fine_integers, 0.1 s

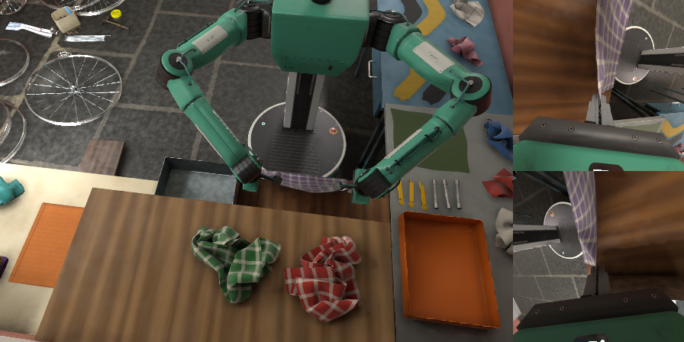R 595 -151 134, -33 11 -94, 94 -1 -33, 2. L 595 183 136, -33 -11 -94, -94 1 33, 2. Base. Camera 1162 -67 1277, -46 -7 -88, -13 99 -1
59478,-15089,13446,-20247,-19642,2316,192,59536,18279,13609,20077,-19821,-2277,193,0,0,0

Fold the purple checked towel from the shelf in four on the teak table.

60949,-15060,13037,-20246,-19630,2319,0,60917,18346,13199,20089,-19807,-2300,175,-14,4,1
